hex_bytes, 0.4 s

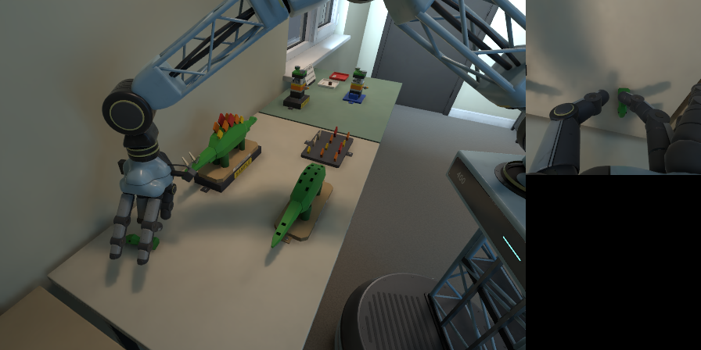R -231 493 462, 0 100 -4, -20 -4 -98, 14, tips 0 -20 176, 30 125 157, 0 18 178, -30 124 157. Base. Camera 569, 2 61 79, 100 -2 0

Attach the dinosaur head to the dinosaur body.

6D19308C080E7EF7E4AC580075A8028008008008008A7801800800800800800800
